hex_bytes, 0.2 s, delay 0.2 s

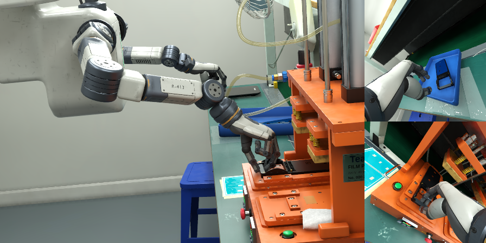R 144 496 1400, 5 100 -7, 100 -4 2, 7, tips 16 35 124, 24 57 125, 7 57 125, -10 43 56, -22 41 51. L 84 460 2163, 31 94 13, -87 33 -35, 20, tips 15 -29 125, 24 -65 126, 6 -64 125, -10 -40 66, -21 -39 60. Camera 630, -3 25 97, 99 10 0

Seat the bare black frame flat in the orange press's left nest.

8008047D3800800800FFF800800800800800800800800800800800800800800800800800800800800800C9A800800800800800800800800800800800800800800800
